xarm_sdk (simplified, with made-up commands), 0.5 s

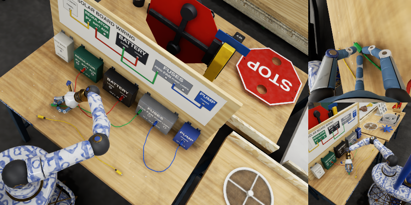R 468 192 19, -42 59 -69, 39 -57 -72, 17, tips 0 -17 145, 14 8 144, -15 9 145. Base. Camera -23 -411 1523, 49 12 -86, 55 -81 21
arm.set_servo_cartesian([468.2, 192.3, 19.4, -133.6, 0.1, 34.9])
arm.set_gripper_position(104)
arm.move_thumb(0.0, -17.1, 144.9)
arm.move_index(13.5, 7.8, 144.5)
arm.move_middle(-15.0, 8.9, 144.7)
base.move(0.0, 0.0, 0.0)

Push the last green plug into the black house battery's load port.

arm.set_servo_cartesian([468.5, 192.4, 6.7, -133.7, 0.0, 34.9])
arm.set_gripper_position(60)
arm.move_thumb(0.0, -15.1, 146.8)
arm.move_index(9.8, 5.5, 146.9)
arm.move_middle(-11.6, 7.3, 146.9)
base.move(0.2, 0.0, 0.0)
